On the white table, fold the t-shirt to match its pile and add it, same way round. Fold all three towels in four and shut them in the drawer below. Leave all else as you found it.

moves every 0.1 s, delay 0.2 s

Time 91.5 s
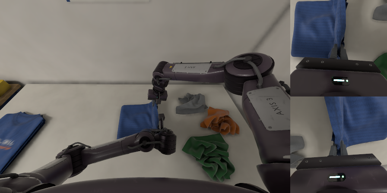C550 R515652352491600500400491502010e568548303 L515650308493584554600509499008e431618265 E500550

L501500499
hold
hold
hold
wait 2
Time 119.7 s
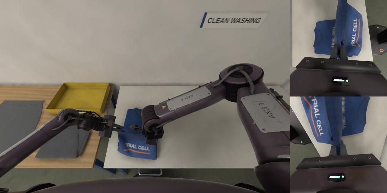C550 R509659306503595531516469594009e568556303 L465658313557580517484532407008e381593242 E500550

R500500494 L500499495 B505499500
R501500495 L500499496
R501499497 L500500497 B502500500
hold
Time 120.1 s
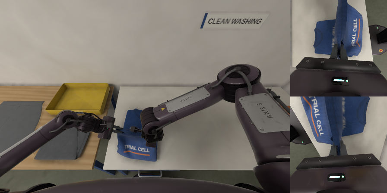C550 R509659304503595531516469594009e567557303 L465658311557580517484532407008e380592240 E500550

L501499497
hold
hold
hold
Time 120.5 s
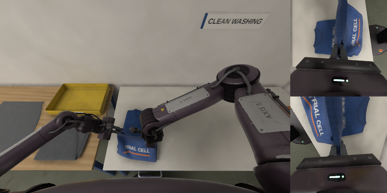C550 R508659303503595531516469594009e567557303 L465658311557580517484532407008e380592240 E500550

R502504508499500500500 L502504507499500500500
R503509516498499500500 L503509515498500500500
R504511519497499500500 L504510519497499500500
R504511520497500500500 L503510519497499501500
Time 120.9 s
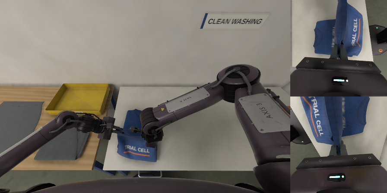C550 R509660306503595530515470594009e569557304 L465660313557580516484531406008e383595244 E500550

R504511519497500501500 L503510518497500501500
R503510518497499501500 L503510517497500500500
R503510518497499500500 L503510517497499500500
R503511518497500500500 L502511518497499501500
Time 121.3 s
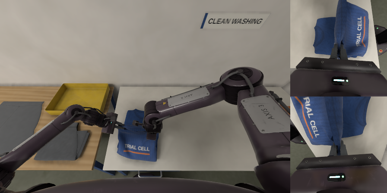C550 R510665315502597525515475596009e572559302 L466665322557581513484526405008e389600251 E500550

R503513517497500500500e496502501 L502512517497499501500
R503514516497499500500e494503501 L503514515497499500500
R503515515497499500500 L502516514497500500500
R503516514497500500500 L502516514497500501500
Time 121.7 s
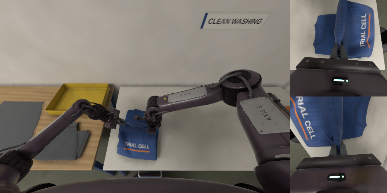C550 R511671323502598521514479597009e570561302 L467671330557582510486521403007e395603258 E500550

R503516514497500501500 L502516514497499501500
R503516515496499501500 L502515514497499501500
R503516515496499500500 L503515514496499500500
R502515515497500500500 L503516514496499500500
